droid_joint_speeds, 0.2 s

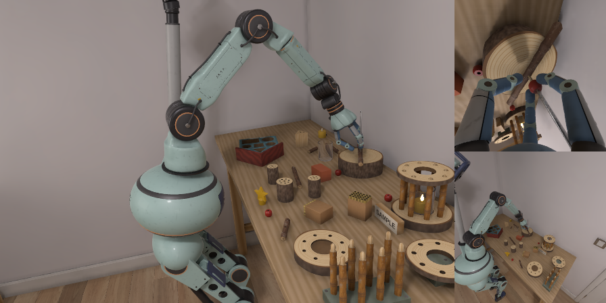R joints -12 32 100 -48 23 77, 587 59 103, 43 -18 -88, 81 -35 47, 26, tips 0 -23 147, 18 10 147, -17 10 147. Torso joints 261. Base. Camera 82 -1090 584, 1 94 -35, 99 -6 -12

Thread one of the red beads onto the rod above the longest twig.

[0.00, 0.08, 0.01, -0.18, -0.06, 0.19, 0.92, 0.000, 0.000, 0.000, 0.000, 0.000, 0.000, 0.000, 0.000, 0.000, 0.000, 0.000, 0.000, 0.00]
